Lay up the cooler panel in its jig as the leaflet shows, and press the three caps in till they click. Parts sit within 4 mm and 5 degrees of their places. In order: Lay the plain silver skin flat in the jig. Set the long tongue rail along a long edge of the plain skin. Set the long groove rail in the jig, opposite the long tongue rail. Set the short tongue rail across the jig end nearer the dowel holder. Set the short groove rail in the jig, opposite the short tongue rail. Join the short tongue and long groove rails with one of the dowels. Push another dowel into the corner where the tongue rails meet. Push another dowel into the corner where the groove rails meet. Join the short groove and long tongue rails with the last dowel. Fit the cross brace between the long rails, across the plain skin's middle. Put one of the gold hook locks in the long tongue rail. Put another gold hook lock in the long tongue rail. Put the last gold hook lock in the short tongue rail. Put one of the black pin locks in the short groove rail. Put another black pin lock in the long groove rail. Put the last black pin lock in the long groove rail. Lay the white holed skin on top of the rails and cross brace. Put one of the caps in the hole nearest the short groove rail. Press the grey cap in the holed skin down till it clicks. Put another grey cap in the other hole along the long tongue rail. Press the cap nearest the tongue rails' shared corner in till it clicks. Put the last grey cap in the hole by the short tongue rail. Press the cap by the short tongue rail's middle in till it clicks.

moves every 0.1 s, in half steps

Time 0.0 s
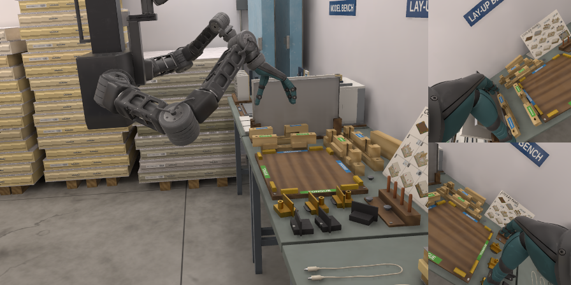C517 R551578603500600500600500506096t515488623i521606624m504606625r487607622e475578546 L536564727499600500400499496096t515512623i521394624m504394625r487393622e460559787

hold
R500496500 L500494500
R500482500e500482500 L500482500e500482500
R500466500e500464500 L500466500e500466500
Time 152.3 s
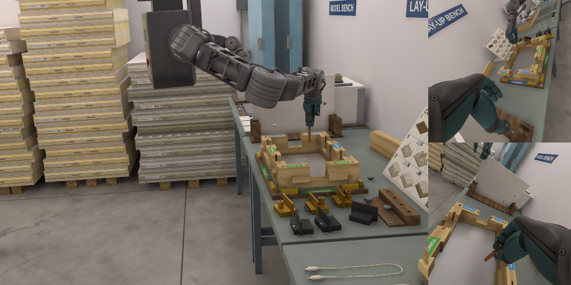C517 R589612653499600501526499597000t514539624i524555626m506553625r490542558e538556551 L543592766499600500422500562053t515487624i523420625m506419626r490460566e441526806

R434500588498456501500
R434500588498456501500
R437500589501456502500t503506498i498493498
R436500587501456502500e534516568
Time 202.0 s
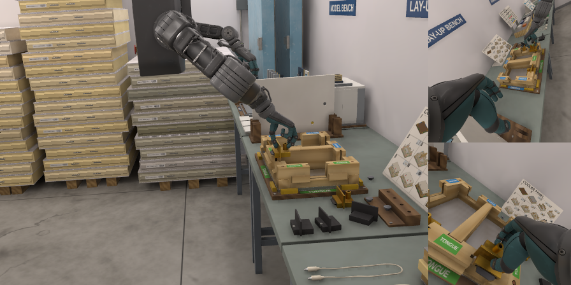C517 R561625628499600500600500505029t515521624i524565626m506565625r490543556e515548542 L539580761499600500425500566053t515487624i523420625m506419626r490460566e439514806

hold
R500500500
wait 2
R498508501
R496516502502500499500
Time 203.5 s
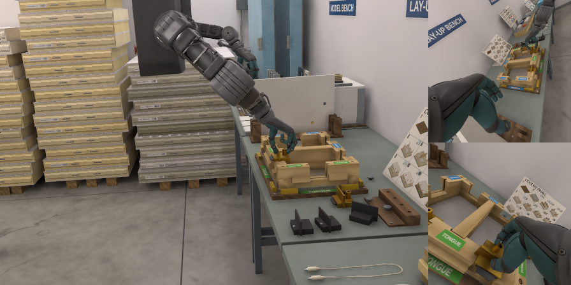C517 R561630629500600501600500505029t515521624i524565626m506565625r490543556e514551543 L539580761499600500425500566053t515487624i523420625m506419626r490460566e439514806

R500510500
R499524498
R499536498499500498500
R500542500
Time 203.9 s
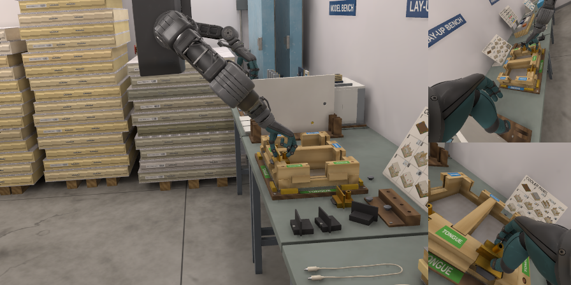C517 R561635628500600501600500505029t515521624i524565626m506565625r490543556e514553544 L539580761499600500425500566053t515487624i523420625m506419626r490460566e439514806

R500536500
R500524500
R501512497
R502506499
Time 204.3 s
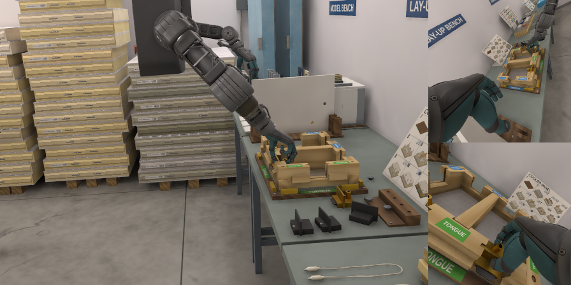C517 R561641628501600501600499505029t515521624i524565626m506565625r490543556e514555546 L539580761499600500425500566053t515487624i523420625m506419626r490460566e439514806

R500504500
R500502500t500515497i499491498m500494498
Rt500505499i500497499m500498499
Rt500499500i500501500m500501500
Rt500497500i499503500m500503500
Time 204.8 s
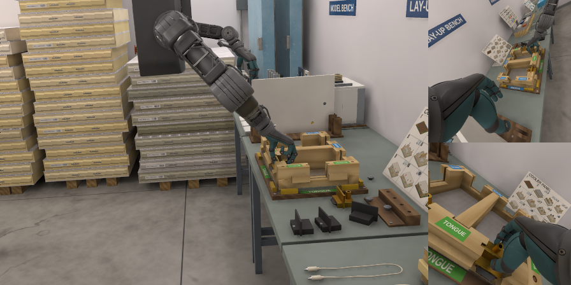C517 R561641628501600501600499505032t515520624i525566626m506566625r490543556e514556546 L539580761499600500425500566053t515487624i523420625m506419626r490460566e439514806

Rt500495500i499505500m500505500
Rt500491500i500514499m500513500r500498504
Rt500494500i500512499m500511500r500499505
Rt500499500i500507500m500507500r500499506
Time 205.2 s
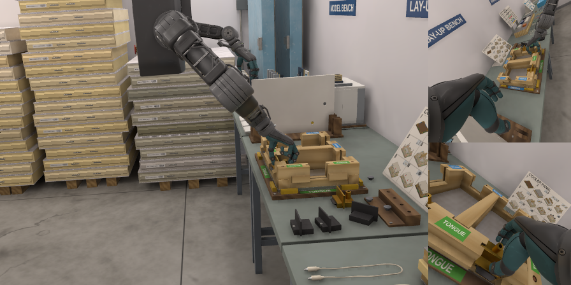C517 R561641628501600501600499505051t515512624i524578625m506578625r490542559e514556546 L539580761499600500425500566053t515487624i523420625m506419626r490460566e439514806

Rt500503500m500501500r500499506
Ri500499500
Rr500499503
hold
Rr500500501
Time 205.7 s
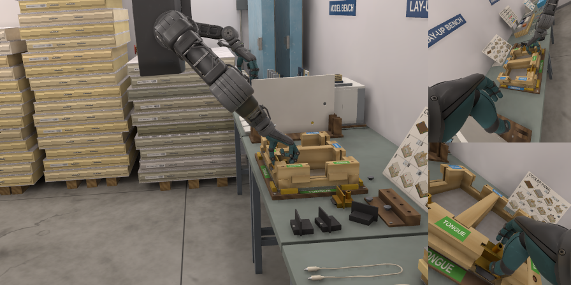C517 R561641628501600501600499505049t515515624i524579625m506579625r490540565e514556546 L539580761499600500425500566053t515487624i523420625m506419626r490460566e439514806

hold
hold
R500484500e507486495
R502464499t500497500i500503500m500503500
R514444487
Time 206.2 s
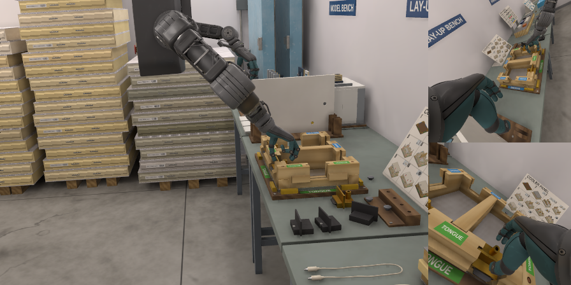C517 R561636628501600501600499505051t515514624i524580625m506580625r490540566e514553545 L539580761499600500425500566053t515487624i523420625m506419626r490460566e439514806

R526440471
R548456450501502502500
R563480435
R571494427
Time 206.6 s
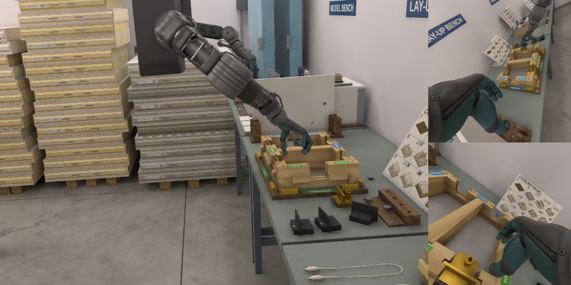C517 R570629618500600501600500504054t515512624i524582625m506582625r490540566e512545539 L539580761499600500425500566053t515487624i523420625m506419626r490460566e439514806

R572500425
R572500425500502500500
R570500426
R570500426498502501500e505480496
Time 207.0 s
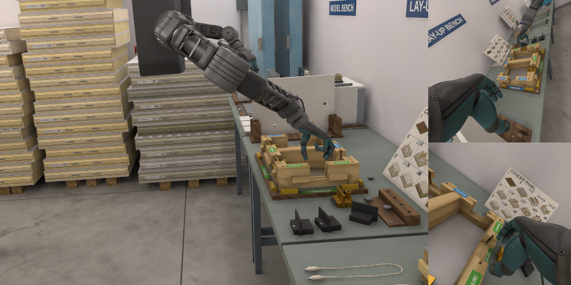C517 R586629602500600501600500504054t515512624i524582625m506582625r490540566e511540536 L539580761499600500425500566053t515487624i523420625m506419626r490460566e439514806

R570500426e508482499
R573504427500502500500
R567512429
R554528444
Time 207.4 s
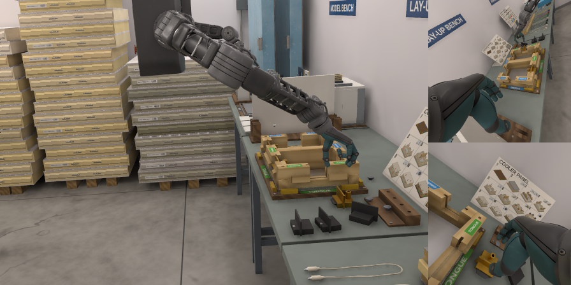C517 R603631585499600501600501503054t515512624i524582625m506582625r490540566e513538537 L539580761499600500425500566053t515487624i523420625m506419626r490460566e439514806

R539546459
R521558478
R509560490
R503550497
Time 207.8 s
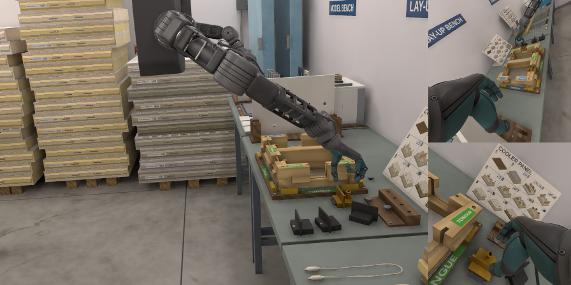C517 R607641580499600501600501503054t515512624i524582625m506582625r490540566e517543541 L539580761499600500425500566053t515487624i523420625m506419626r490460566e439514806

R500534500
R500520500
R500514500
hold
